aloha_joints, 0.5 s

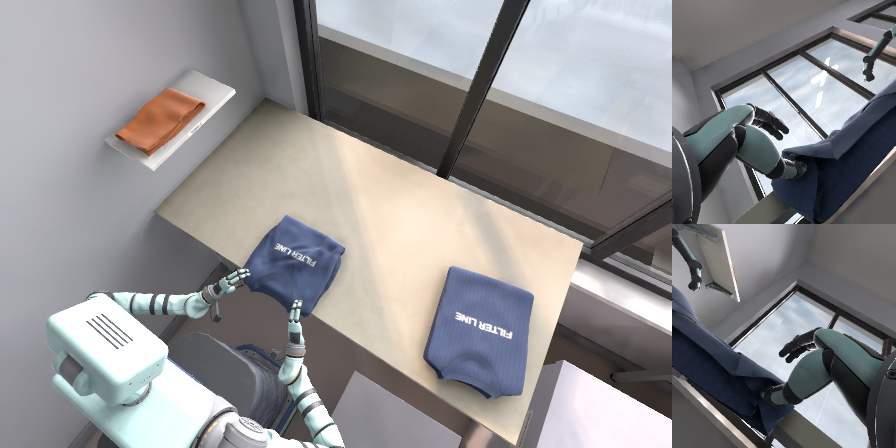R joints 16 48 -62 115 -83 -61 142, 414 -109 23, 85 39 -34, 31 14 94, 49, tips 13 9 104, 18 70 105, 4 70 105. L joints 8 45 -51 116 -98 -48 146, 407 106 28, 83 -45 -34, -30 16 -94, 45, tips 12 -10 105, 18 -68 105, 3 -68 105. Torso joints 204. Base. Camera 276 -386 1151, 37 26 -89, 52 -85 -3
[0.137, 0.788, -0.895, 2.019, -1.702, -0.838, 2.554, 0.56, 0.012, -0.010, 0.105, 0.018, -0.068, 0.105, 0.003, -0.068, 0.105, 0.278, 0.839, -1.074, 2.005, -1.454, -1.071, 2.485, 0.61, 0.013, 0.009, 0.104, 0.018, 0.070, 0.105, 0.004, 0.070, 0.105, 0.204, 0.000, 0.000, 0.000]

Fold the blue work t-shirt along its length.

[0.140, 0.791, -0.883, 2.035, -1.684, -0.821, 2.532, 0.48, 0.013, -0.016, 0.105, 0.018, -0.065, 0.105, 0.004, -0.066, 0.105, 0.279, 0.852, -1.060, 2.043, -1.428, -1.054, 2.449, 0.53, 0.013, 0.014, 0.104, 0.018, 0.068, 0.105, 0.004, 0.068, 0.105, 0.204, 0.000, 0.000, 0.000]
